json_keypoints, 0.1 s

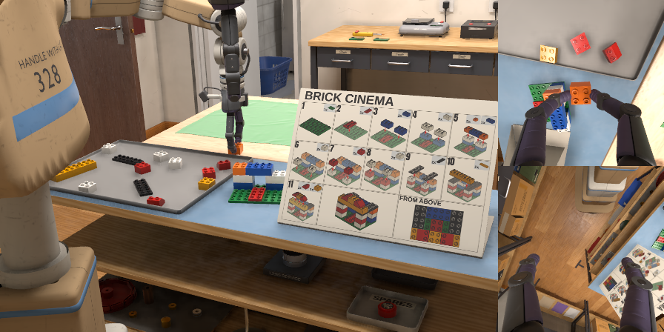R 376 -163 410, 0 0 -100, 0 100 0, 126, tips 0 -74 146, 0 74 147. L 386 474 96, -1 0 -100, 30 96 0, 25, tips 0 21 145, 0 -21 146. Base. Camera 361 -989 594, 4 93 -36, 100 -6 -5
{"right": {"points": [375.8, -163.0, 529.8, 375.7, -236.4, 410.0, 375.7, -90.3, 409.6], "thumb": [0.0, -74.4, 146.1], "index": [0.0, 73.6, 146.7]}, "left": {"points": [386.6, 473.9, 216.3, 392.4, 495.1, 96.3, 379.2, 452.6, 96.4], "thumb": [0.0, 20.5, 144.9], "index": [0.0, -20.6, 145.8]}, "base": [0.0, 0.0, 0.000]}

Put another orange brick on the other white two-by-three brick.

{"right": {"points": [375.5, -163.1, 529.8, 375.4, -236.3, 409.9, 375.4, -90.2, 409.7]}, "left": {"points": [434.0, 432.5, 223.4, 438.0, 446.5, 103.4, 430.1, 418.0, 103.4], "thumb": [0.0, -8.6, 130.0], "index": [0.0, 21.8, 120.4]}, "base": [0.1, -0.1, 0.000]}
